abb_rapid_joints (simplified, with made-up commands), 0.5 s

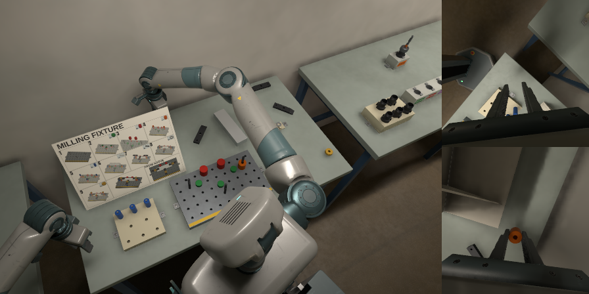R joints 100 19 -123 58 -65 71 -53, 775 -209 71, 0 0 -100, 100 -9 0, 33. L joints 86 61 -75 131 95 -99 15, 452 299 158, 0 0 -100, 82 57 0, 36. Torso joints 705. Base. Camera -5 166 1136, 39 -39 -83, -66 -75 4
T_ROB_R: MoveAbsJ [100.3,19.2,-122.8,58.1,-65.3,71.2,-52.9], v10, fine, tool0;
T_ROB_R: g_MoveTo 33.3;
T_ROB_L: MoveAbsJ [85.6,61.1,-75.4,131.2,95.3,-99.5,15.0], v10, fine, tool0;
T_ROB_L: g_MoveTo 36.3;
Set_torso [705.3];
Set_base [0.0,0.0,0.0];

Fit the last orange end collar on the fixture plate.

T_ROB_R: MoveAbsJ [109.0,19.1,-119.7,56.1,-62.1,82.0,-54.5], v300, fine, tool0;
T_ROB_R: g_MoveTo 0.0;
Set_base [0.0,0.2,0.0];
